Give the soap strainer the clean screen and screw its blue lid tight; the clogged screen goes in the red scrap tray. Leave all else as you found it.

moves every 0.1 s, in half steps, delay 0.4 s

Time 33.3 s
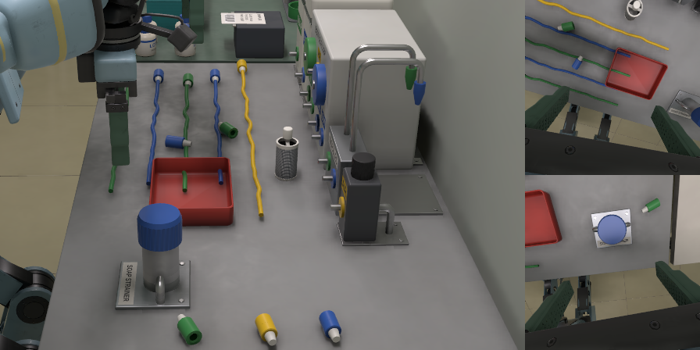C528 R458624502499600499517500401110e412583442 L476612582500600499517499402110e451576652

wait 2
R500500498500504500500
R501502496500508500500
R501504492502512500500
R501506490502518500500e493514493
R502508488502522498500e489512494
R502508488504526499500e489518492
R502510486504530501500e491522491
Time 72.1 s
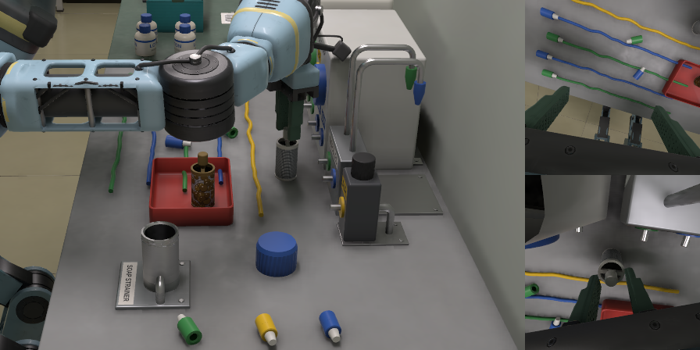C528 R515661582500600499542499409033e482612514 L465612632500600500517500402110e432583696

hold
hold
hold
hold
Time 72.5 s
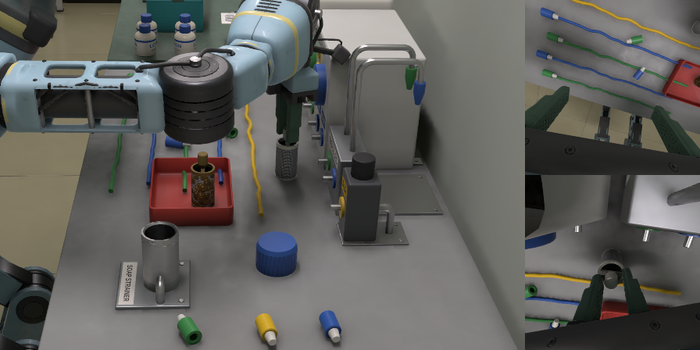C528 R515661582500600499542499409015e482612514 L465612632500600500517500402110e432582696

R500470500
R497440493
R481436467
R463450438
R455464419e483484409
R452474412e478486406
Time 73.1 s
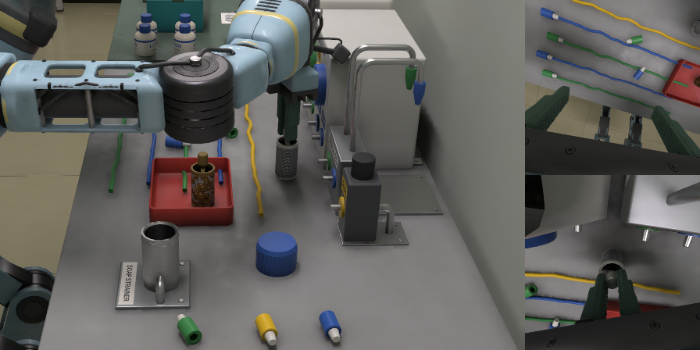C528 R515657582500600499542499409014e482609514 L465612632500600500517500402110e432582696

R450478412
R450478412
R451478410
R451480410e451478410 Le500502500
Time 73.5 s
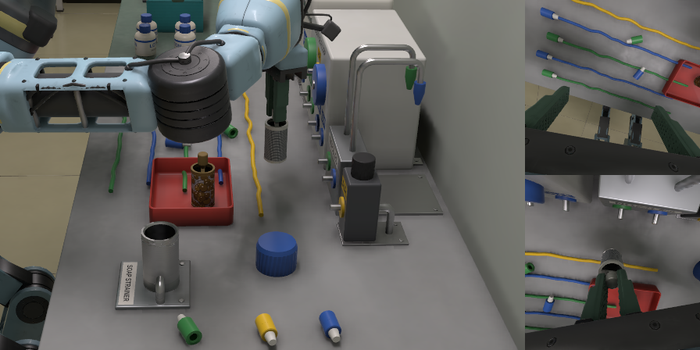C528 R507646568501600500542500409014e479605496 L465612632500600500517500402110e432582696

R448480412e444472413
R448478412
R450478412500500500500
R451480410
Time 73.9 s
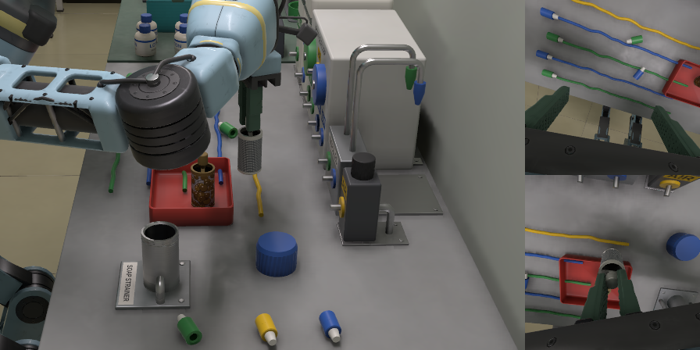C528 R497641549500600500542500409014e470603477 L465612632500600500517500402110e432582697

R449480410
R448482412
R450488412
R452494414
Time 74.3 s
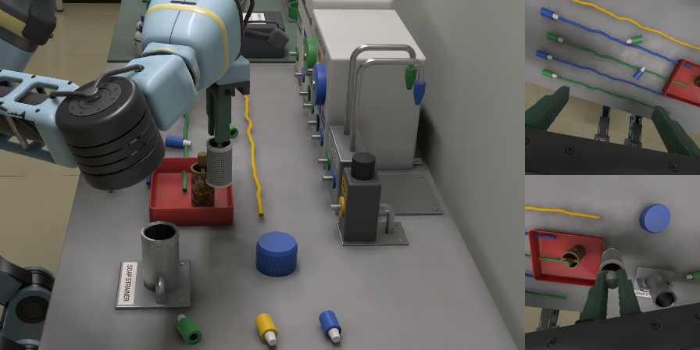C528 R486637530501600500542500409014e456602459 L465612632500600500517500402110e432582697

R460500429
R471506449
R488506474
R497502493
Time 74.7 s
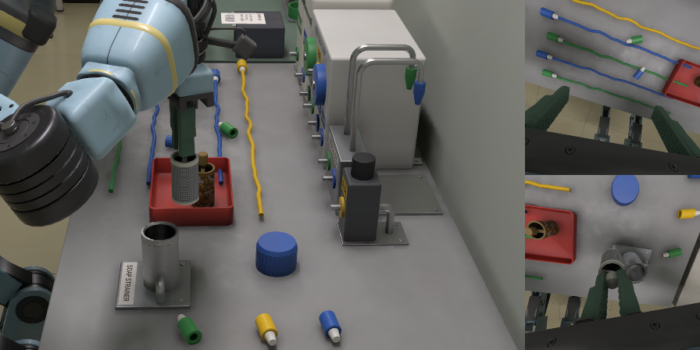C528 R475633511501600500542500409014e438605445 L465612632500600500517500402110e432582697

hold
hold
R502514498
R504528499
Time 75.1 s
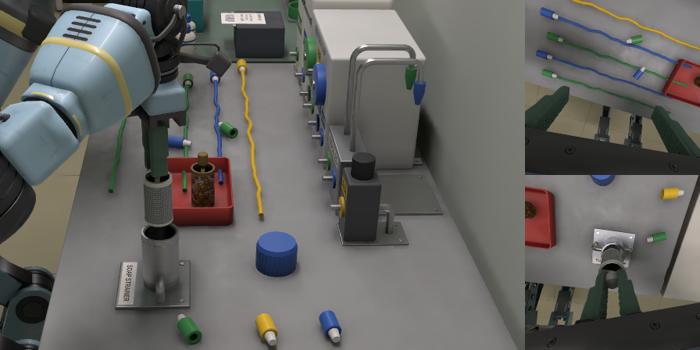C528 R469634501500600500542500409014e431607441 L465612632500600500517500402110e432582697

R502534498
R500534500
R500544500
R502556500
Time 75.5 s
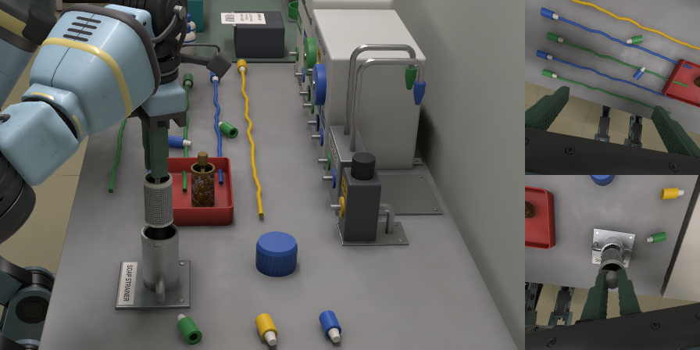C528 R470636501500600500542500409014e430608441 L465612632500600500517500402110e432582697

R502556500
R500550500
R500536500
R500522500
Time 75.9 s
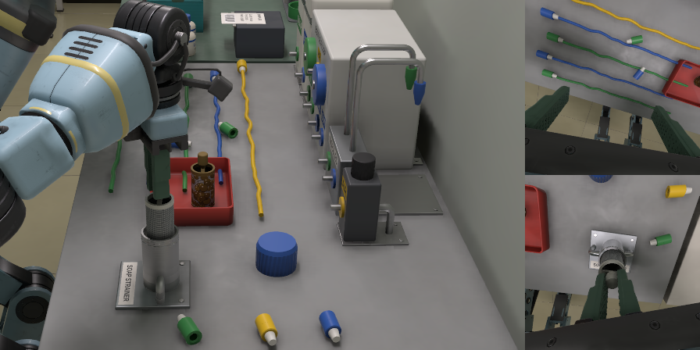C528 R470645501500600500542500409014e427610440 L465612632500600500517500402110e432582697

R500510500
hold
hold
R500502500500500500515
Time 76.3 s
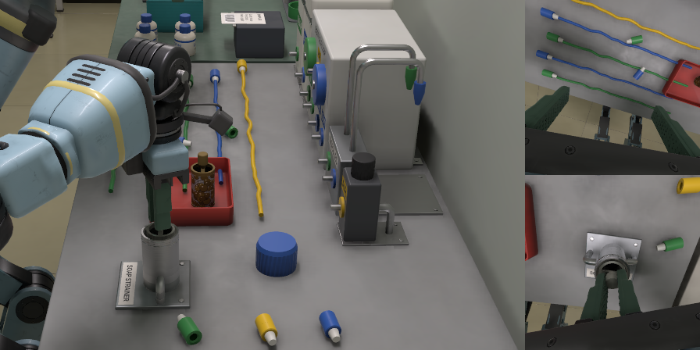C528 R470655501500600500542500409014e426611439 L465612632500600500517500402110e432582697

hold
hold
hold
R502484500
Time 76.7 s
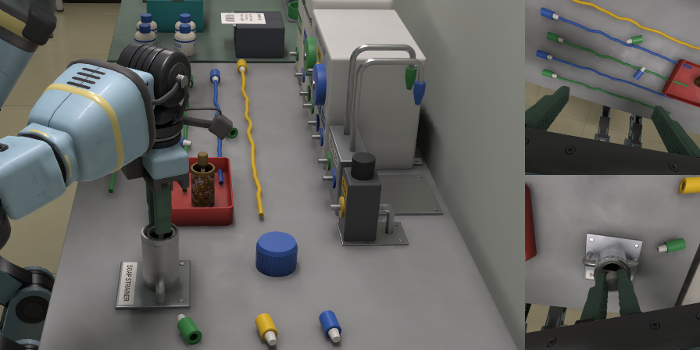C528 R470655501500600500542500409023e426612439 L465612632500600500517500402110e432582697

R506458501
R525448510
R558458521e563484527 Le500500498
R582478530e576484535
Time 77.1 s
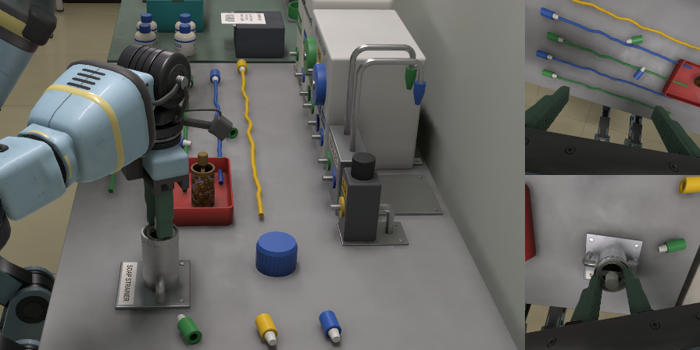C528 R470654501500600500542500409029e426611439 L465612632500600500517500402110e432582697

R590496534e577490542
R592514534500500500530e572496543
R592524532
R587536529500500500540
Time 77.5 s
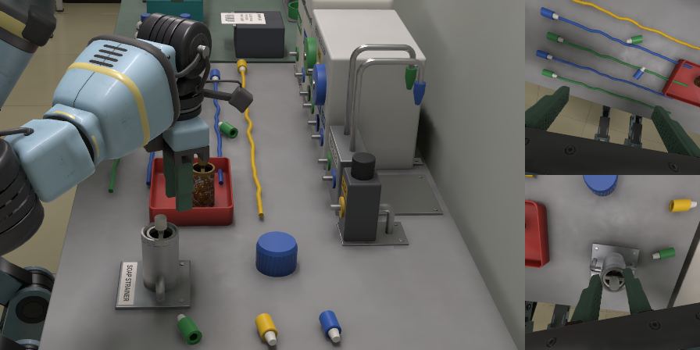C528 R481646505500600500542500409029e438609444 L465612632500600500517500402110e432582696

R581550528500500498540
R562556521500500498528
R532556513
R512542504
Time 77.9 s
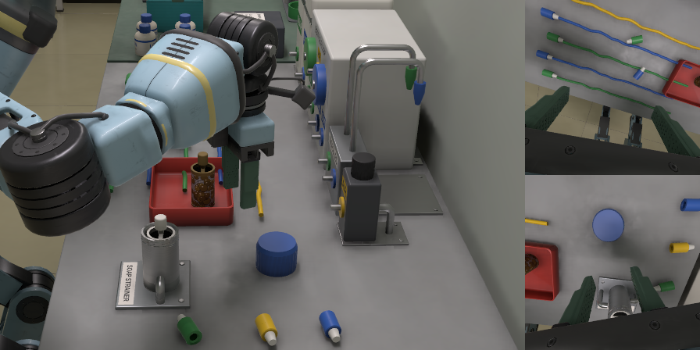C528 R501650512499600500542500409062e452609454 L465612632500600500517500402110e432582696

R502520498
hold
hold
R500500500
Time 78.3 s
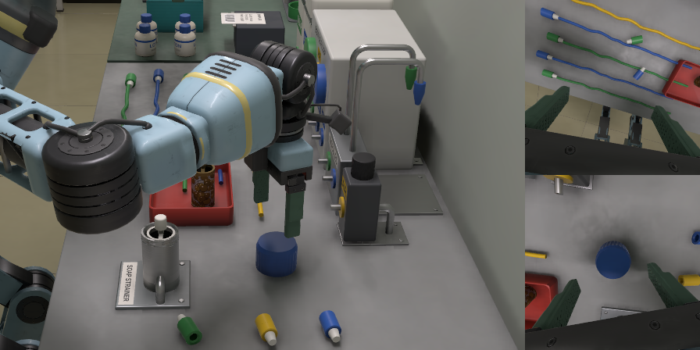C528 R509661515500600500542500409090e458613459 L465612632500600500517500402110e432582696

R502514500500500500494
R502536500
R502552498500500500495e502512502
R502558498e500512500
R502550500
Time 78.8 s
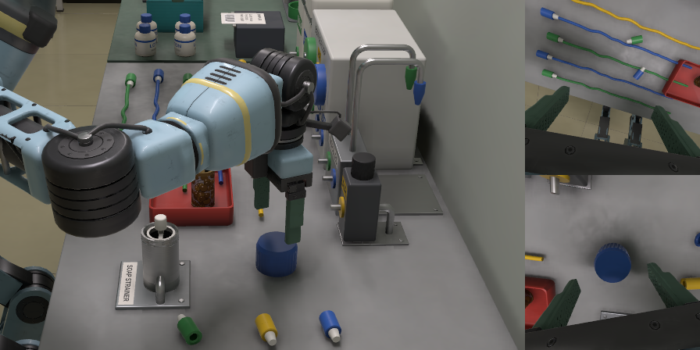C528 R509662515500600500542500409090e457613459 L465612632500600500517500402110e432582696

R500538500
R500522500
hold
hold
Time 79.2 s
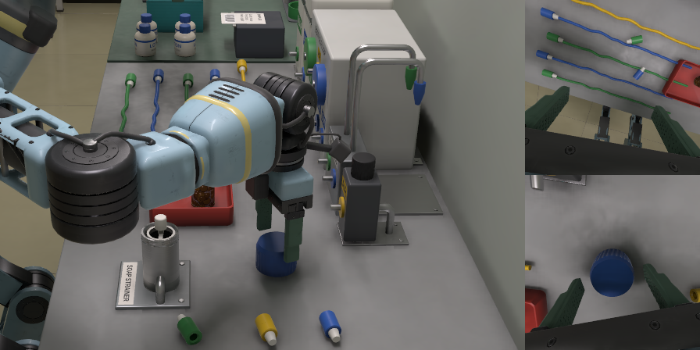C528 R510674515500600500542500409079e457616459 L465612632500600500517500402110e432583696

R500500500500500500460
R500500500500500500460
R500500500500500500460
R500500500500500500460
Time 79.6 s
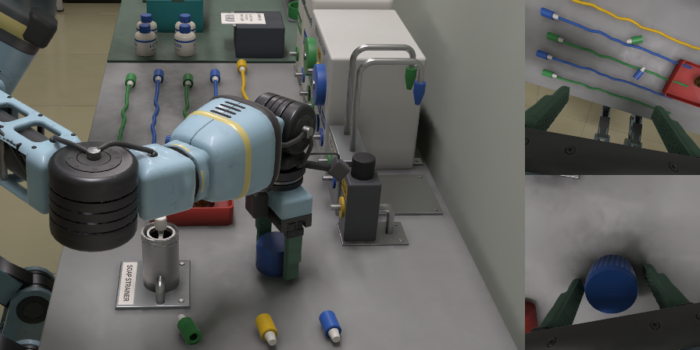C528 R510677515500600500542500409079e457618459 L465612632500600500517500402110e432583696

R500500500500500500490
R500500500500500500490
R500500500500500500490
hold
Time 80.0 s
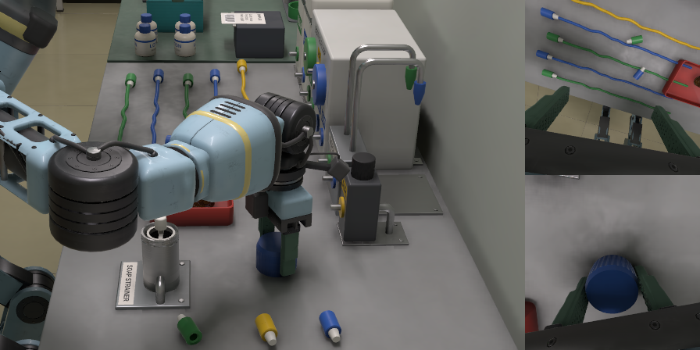C528 R510678515500600500542500409058e457618459 L465612632500600500517500402110e432583696

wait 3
R496468499
R492438499500498500500
R484430496500482500500
R477442493500462500500
R479460493500440500500
R483474493498424500500e491486493
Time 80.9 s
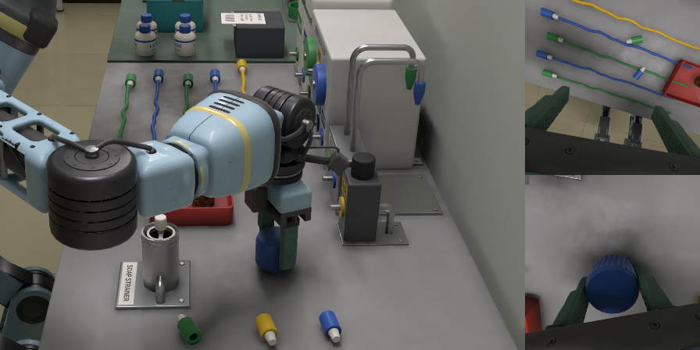C528 R509671515500600500543500410057e457616458 L465612632500600500517500402110e432583696

R481478493498416500500e487484490
R473476492498414502500
R471472490500414502500
R471470490500414500500
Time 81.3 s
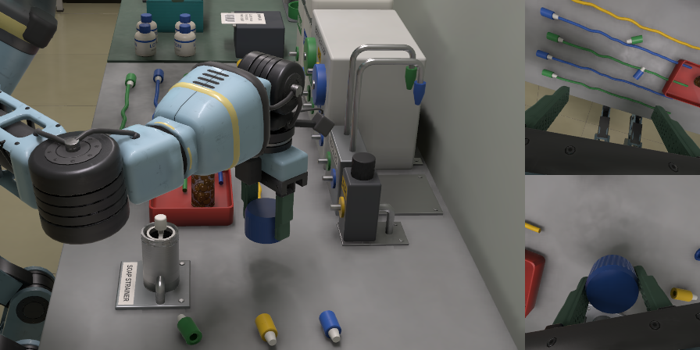C528 R505661513501600500576499435057e454612456 L465612632500600500517500402110e432582696

R471472490500414500500
R473476492498414500500
R475478492498414500500
R475480492500414500500e484490487
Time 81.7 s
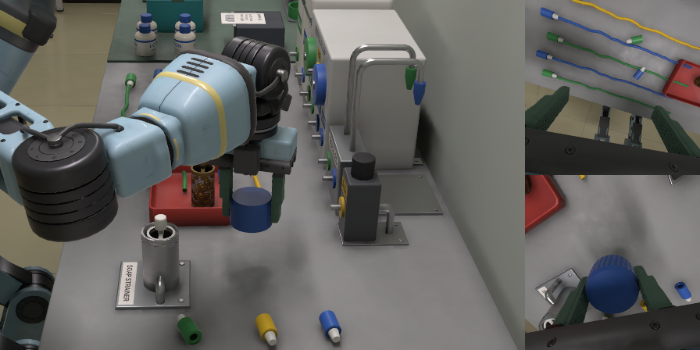C528 R499655511500600500600500494057e450611453 L465612632500600500517500402110e432582697

R475482492500414500500
R475482490500414500500
R469482489498414500500
R462484486498414502500
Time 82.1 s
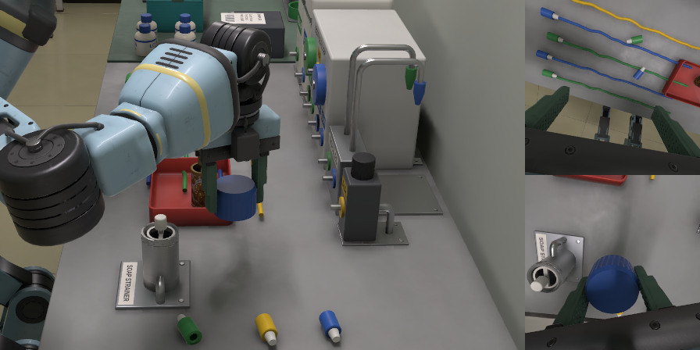C528 R493650510500600500583500556057e447610450 L465612632500600500517500402110e432582696

R458484486500414502500
R456486485500414500500
R454490485500414500500e462498480
R454494485500414500500e460498482
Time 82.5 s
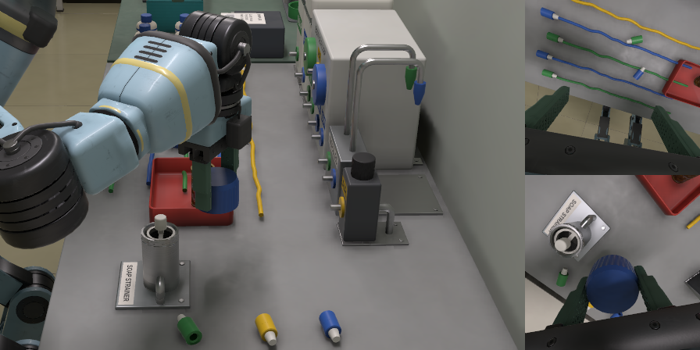C528 R486646507500600499531500595057e442610447 L465612632500600500517500402110e432582696

R464500487500414502500e468500487
R473506490498418502500e475502488
R475526492498440500500
R475546492500466500500
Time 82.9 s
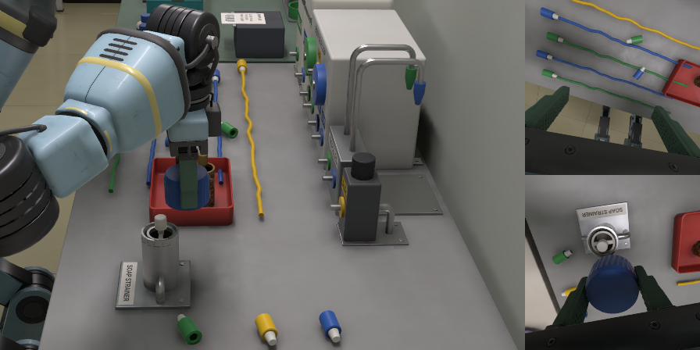C528 R476644504500600500468500595057e434609443 L465612632500600500517500402110e432582696

R483546493500486500500
R494534497
R500526500
R502522500
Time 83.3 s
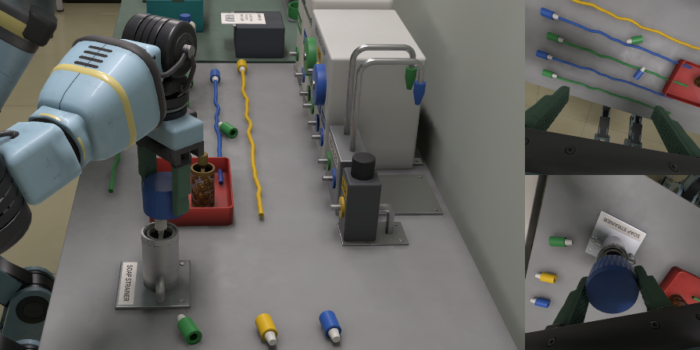C528 R470649502500600499429500571057e428611440 L465612632500600500517500402110e432582696

hold
R500506502
hold
hold
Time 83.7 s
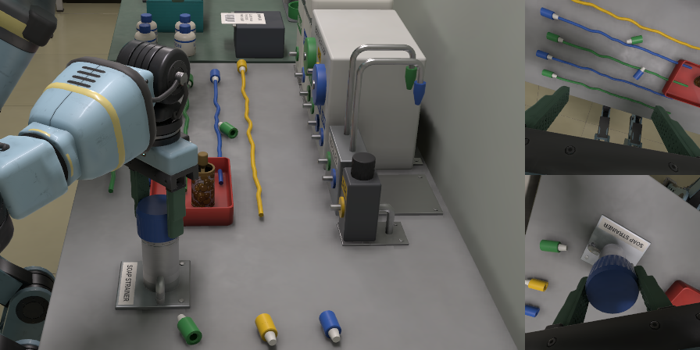C528 R469656501500600499428501570058e426612439 L465612632500600500517500402110e432582696

R500504502502546500500
R500504502502592500500
R500502502502608500500
R500502502502610500500
R500502502502612500500
R500502502502612500500
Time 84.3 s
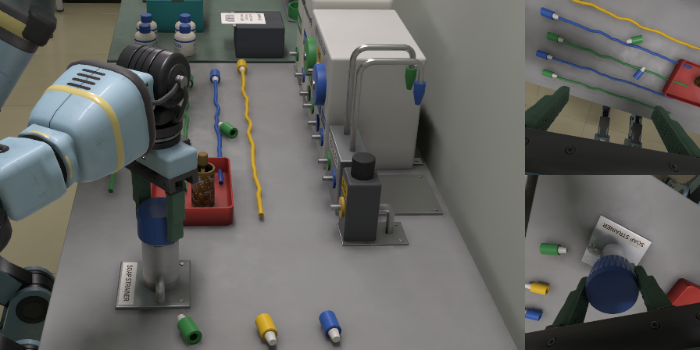C528 R470656501500600499446501584057e426612439 L465612632500600500517500402110e432582696

R500502502502612498500
R500502502502612498500
R500502502504610499500
R500502502504610499500
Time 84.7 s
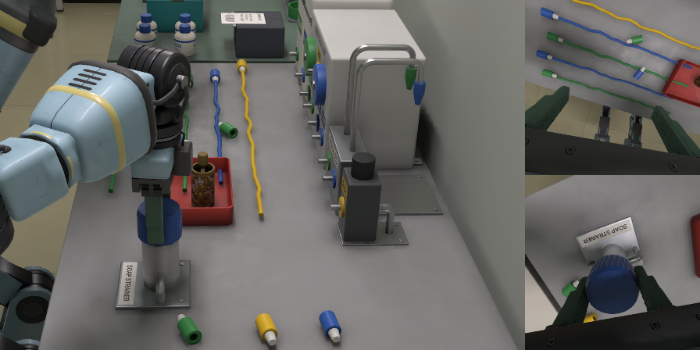C528 R469656501500600499525501597057e427612440 L465612632500600500517500402110e432582696

R500502500503612496500
R500502500501612496500
R500502500500612498500
R500500500500612498500e496492499 Le498500500
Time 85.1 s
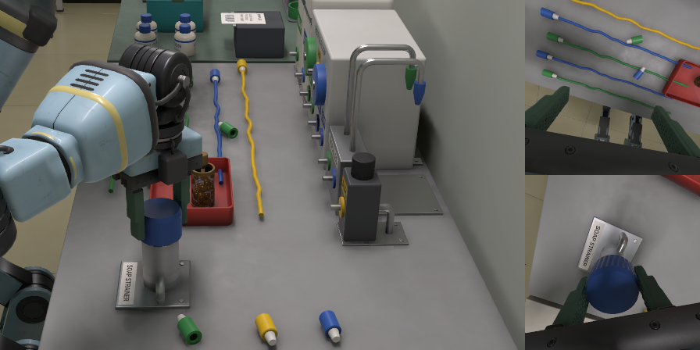C528 R470656501499600499588501548057e427613440 L465612632500600500517500402110e432582696

R498500500500612498500
R498500500500620498500
R498500500500614498500
R498500502500612500500
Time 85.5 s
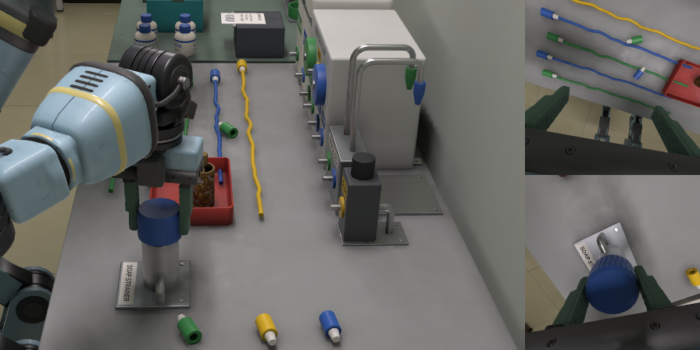C528 R470656501499600499595501468057e426612439 L465612632500600500517500402110e432582696

R498500502500610500500
R498500502500610500500
R498500502502610500500
R498500502502610500500
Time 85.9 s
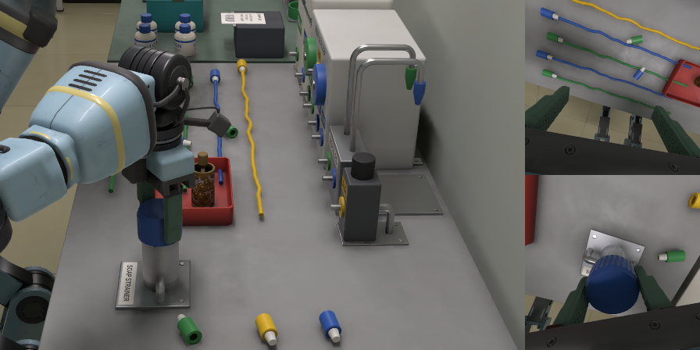C528 R470656501500600500539500408057e426612439 L465612632500600500517500402110e432582696

R498500502502610500500
R498500502502610500500
R498500502502612498500
R498500502502610498500
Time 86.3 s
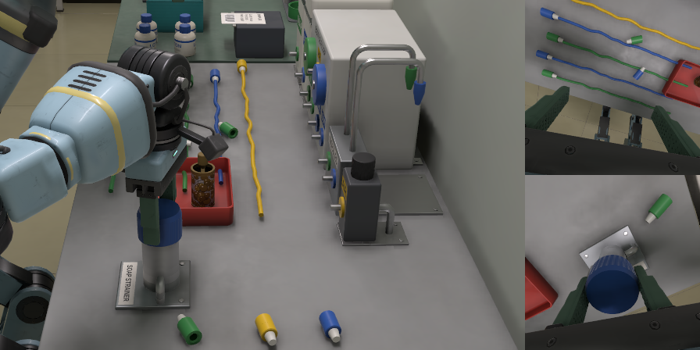C528 R470656501500600499459499409057e426612439 L465612632500600500517500402110e432582696

R500500502502610498500
R500500502502604498500
R500500502502566498500
R500500502500524498500
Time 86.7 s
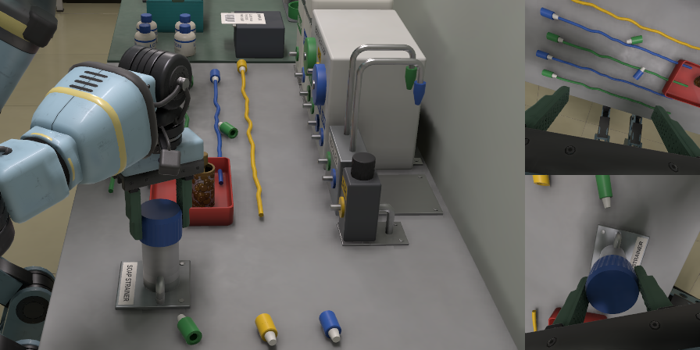C528 R470656501499600499405499469057e426613439 L465612632500600500517500402110e432582696

hold
hold
R500500500500500500500
hold
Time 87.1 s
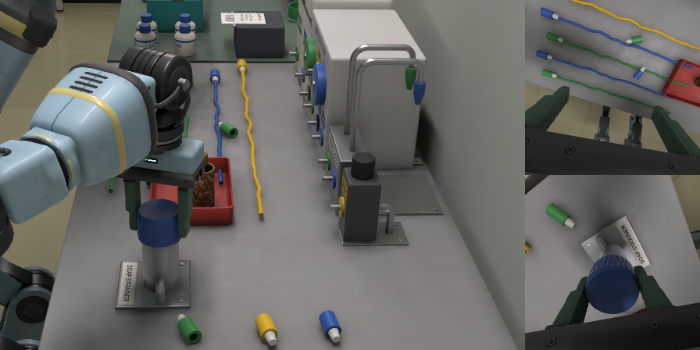C528 R470656501499600500404499528057e426613439 L465612632500600500517500402110e432582696

hold
hold
R500500500500500500510
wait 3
R500500500500496500500
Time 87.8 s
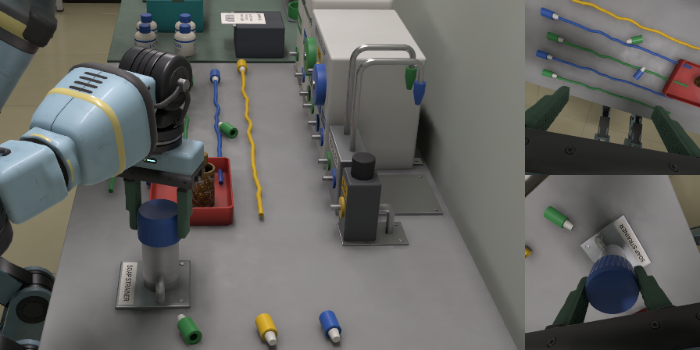C528 R470656501499600500404499528057e426613439 L465612632500600500517500402110e432582696

R500500502500462498500
R500500502500422498500
R500500500498400500500
R500500500498394500500
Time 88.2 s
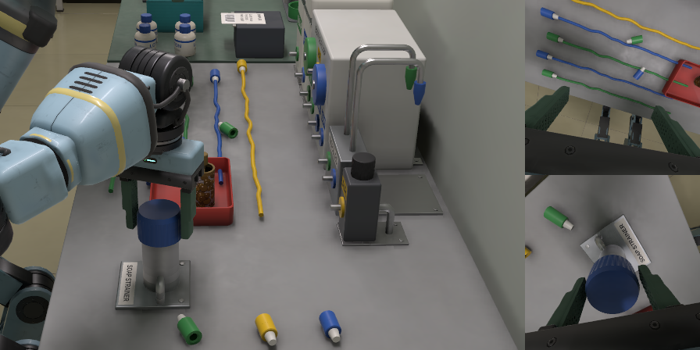C528 R470656501499600500404499528067e426613439 L465612632500600500517500402110e432582696

R500500500500392500500
R500500500500394500500
R500500500498394500500
R500500500498392500500
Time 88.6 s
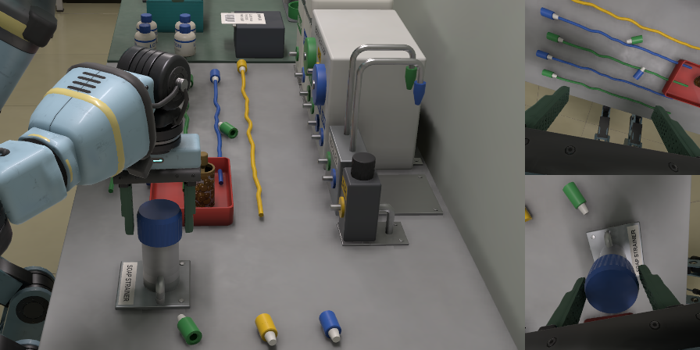C528 R470656501500600499405500470067e426613439 L465612632500600500517500402110e432582696

R500500500500392502500
R500500500500394502500
R500500500498394500500
R500500500498394500500
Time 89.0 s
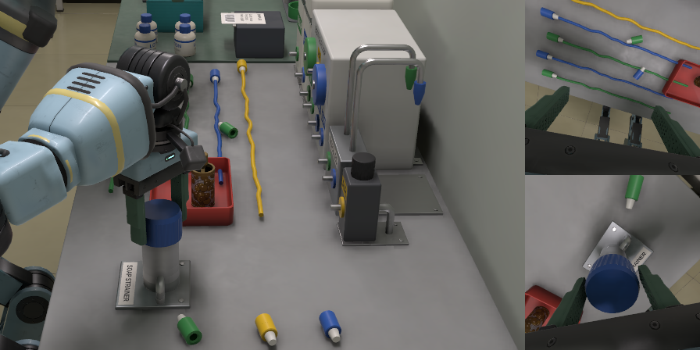C528 R469656501500600500456500410067e426613439 L465612632500600500517500402110e432582696

R500500500500392500500
R500500500500392500500
R500500500500394500500e500494498
R500500500498394500500
